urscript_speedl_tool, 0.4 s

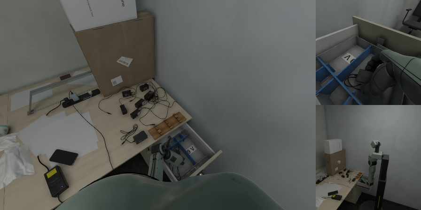R 136 991 336, 12 88 46, 78 21 -59, 51, tips 19 21 148, 31 90 150, 8 92 150, -13 48 77. Base. Head -39 50. Camera 1040, 0 77 64, 100 0 0

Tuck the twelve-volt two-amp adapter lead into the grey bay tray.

speedl(in_tool([0.047, -0.022, -0.095, 0.00, 0.00, 0.00]), a=5)
rq_move(145)
set_thumb([0.000, 0.000, 0.000])
set_index([0.000, 0.000, 0.000])
set_middle([0.000, 0.000, 0.000])
set_ring([0.000, 0.000, 0.002])
set_base([0.000, 0.000, 0.000])
set_head([0.00, 0.00])
